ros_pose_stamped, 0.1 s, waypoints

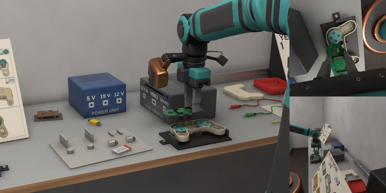R 518 -41 92, 0 0 -100, -100 -3 0, 33. Camera -591 572 542, 87 -37 -32, -39 -92 1
pose: {position: {x: 0.5177, y: -0.0406, z: 0.0922}, orientation: {x: -0.718, y: 0.696, z: 0.002, w: 0.001}}
gripper: {position: 0.0326}

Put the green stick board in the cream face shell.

pose: {position: {x: 0.5140, y: -0.0619, z: 0.0822}, orientation: {x: -0.714, y: 0.700, z: -0.001, w: -0.002}}
gripper: {position: 0.0289}
